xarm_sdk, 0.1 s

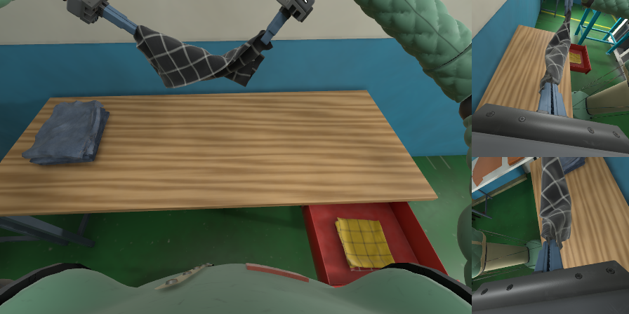R 691 -77 1339, -16 60 -78, 98 4 -18, 2. L 726 280 1348, -2 -78 -62, -100 3 0, 2. Base. Head 0 54. Camera 138 2 1585, 57 0 -82, 0 -100 0
right.set_servo_cartesian([691.0, -77.4, 1338.7, -167.2, -36.7, 84.5])
right.set_gripper_position(14)
left.set_servo_cartesian([726.0, 280.3, 1348.3, -179.9, -51.7, -91.8])
left.set_gripper_position(13)
base.move(0.0, 0.0, 0.0)
head.move(0.0, 54.4)

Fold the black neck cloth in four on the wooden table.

right.set_servo_cartesian([693.6, -79.8, 1349.1, -166.7, -30.1, 84.7])
right.set_gripper_position(0)
left.set_servo_cartesian([725.2, 281.2, 1320.0, -179.9, -54.8, -90.8])
left.set_gripper_position(0)
base.move(0.0, 0.1, 0.0)
head.move(0.0, 54.3)
